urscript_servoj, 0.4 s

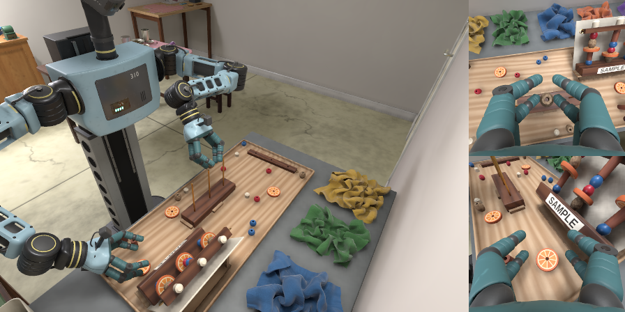R joints 76 85 -102 99 151 -40 0, 484 -307 71, 42 72 -56, 87 -50 0, 61, tips 19 -39 131, 19 39 131, -19 39 131, -19 -39 131. L joints 84 24 -80 117 47 -92 168, 495 -6 204, 65 -11 -75, -17 -99 0, 13, tips 19 15 130, 19 -14 130, -19 -18 131, -19 18 131. Torso joints 658. Base. Camera 910 -486 736, -45 64 -63, 81 59 2
servoj([1.3329, 1.4832, -1.7851, 1.7216, 2.6360, -0.6895, 0.0017]) # right
rq_move(115) # right
set_thumb([0.019, -0.039, 0.131]) # right
set_index([0.019, 0.039, 0.131]) # right
set_middle([-0.019, 0.039, 0.131]) # right
set_ring([-0.019, -0.039, 0.131]) # right
servoj([1.4616, 0.4196, -1.4015, 2.0387, 0.8167, -1.5972, 2.9387]) # left
rq_move(225) # left
set_thumb([0.019, 0.015, 0.130]) # left
set_index([0.019, -0.014, 0.130]) # left
set_middle([-0.019, -0.018, 0.131]) # left
set_ring([-0.019, 0.018, 0.131]) # left
set_torso([0.658])
set_base([0.000, 0.000, 0.0000])

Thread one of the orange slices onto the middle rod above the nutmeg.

servoj([1.3342, 1.4844, -1.7846, 1.7231, 2.6343, -0.6902, 0.0040]) # right
rq_move(114) # right
servoj([1.4380, 0.3979, -1.3912, 2.0361, 0.7964, -1.6118, 2.9333]) # left
set_thumb([0.019, 0.015, 0.129]) # left
set_index([0.019, -0.014, 0.129]) # left
set_middle([-0.019, -0.014, 0.129]) # left
set_ring([-0.019, 0.014, 0.129]) # left
set_base([0.000, 0.000, 0.0001])
